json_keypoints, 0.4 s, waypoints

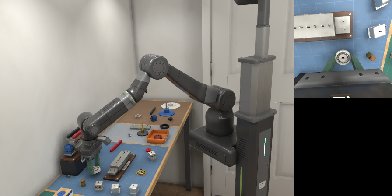R 170 669 30, 0 0 -100, -66 75 0, 49. Camera -888 990 688, 82 -48 -31, -53 -85 -7
{"arm": {"points": [170.3, 668.5, 149.9, 193.0, 642.6, 29.9, 147.7, 694.5, 29.9]}}

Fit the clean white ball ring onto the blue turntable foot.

{"arm": {"points": [175.5, 658.6, 212.8, 195.0, 636.2, 92.9, 156.0, 680.8, 92.8]}}
